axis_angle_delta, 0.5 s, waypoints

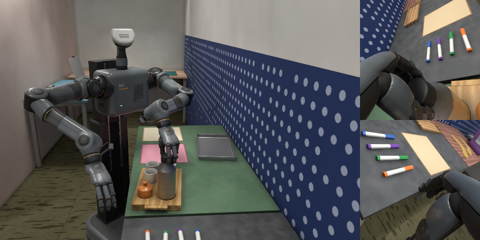R 564 -477 129, 0 1 -100, 97 -23 0, 96, tips 17 -13 122, 29 106 123, 6 107 125, -18 107 121. L 604 -193 204, -1 0 -100, -96 28 1, 41, tips 17 -16 123, 26 -74 125, 6 -73 125, -14 -43 56. Base. Camera 1383 -973 736, -64 70 -31, 74 68 2

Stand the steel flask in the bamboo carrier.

right position: 0.0 0.0 0.0
left position: 0.0 0.1 -1.1; rotation: -0.82 -0.52 -0.24 0.1; gripper: 2.6; thumb: 0.4 -3.9 -1.3; index: -0.2 2.1 -0.6; middle: 0.0 2.0 -0.7; ring: 0.0 0.0 0.0
base: 0.0 0.0 0.0
